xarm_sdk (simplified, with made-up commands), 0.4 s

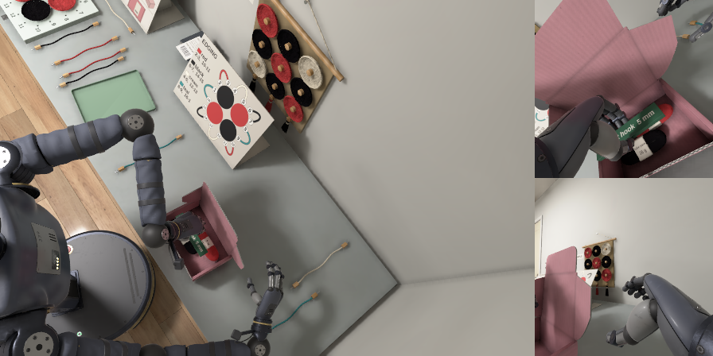R 659 -198 955, 3 90 -44, 69 30 66, 80, tips 16 0 124, 21 94 125, 4 95 126, -13 95 122, -27 92 108. L 483 -11 919, -1 0 -100, -96 -26 1, 24, tips 14 -26 124, 21 -65 125, 4 -65 125, -12 -64 122, -28 -62 109. Camera 451 -253 2169, 25 28 -93, 94 -29 17
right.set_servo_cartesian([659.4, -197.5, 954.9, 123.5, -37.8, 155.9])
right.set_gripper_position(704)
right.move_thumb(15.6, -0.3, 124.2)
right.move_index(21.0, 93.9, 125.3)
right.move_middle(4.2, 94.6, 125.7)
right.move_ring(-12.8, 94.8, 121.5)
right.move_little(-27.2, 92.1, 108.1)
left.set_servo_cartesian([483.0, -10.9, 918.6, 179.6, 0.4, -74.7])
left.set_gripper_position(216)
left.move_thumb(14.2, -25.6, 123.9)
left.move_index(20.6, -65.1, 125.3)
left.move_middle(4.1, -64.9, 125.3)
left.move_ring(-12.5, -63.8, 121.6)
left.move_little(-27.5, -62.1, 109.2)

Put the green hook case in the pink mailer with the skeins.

right.set_servo_cartesian([658.8, -197.0, 955.5, 123.5, -37.8, 155.9])
right.set_gripper_position(706)
right.move_thumb(16.1, -0.3, 124.4)
right.move_index(21.0, 94.1, 125.3)
right.move_middle(4.3, 94.4, 125.7)
right.move_ring(-12.7, 95.0, 121.5)
right.move_little(-28.2, 95.7, 106.3)
left.set_servo_cartesian([494.0, -15.2, 917.6, 180.1, -0.2, -75.2])
left.set_gripper_position(87)
left.move_thumb(13.3, -45.9, 117.9)
left.move_index(20.1, -54.0, 121.3)
left.move_middle(4.2, -60.6, 123.1)
left.move_ring(-11.9, -58.5, 119.8)
left.move_little(-27.5, -62.5, 109.2)
